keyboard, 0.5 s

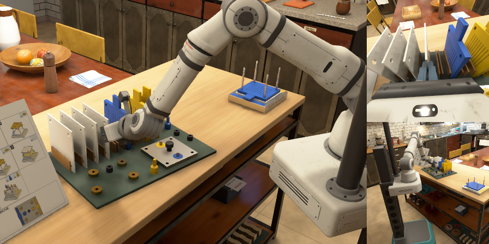R -196 672 1155, -59 50 63, 74 0 68, 4. Base. Camera 775, 3 48 88, 100 -5 0

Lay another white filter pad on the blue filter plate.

> r16 x4
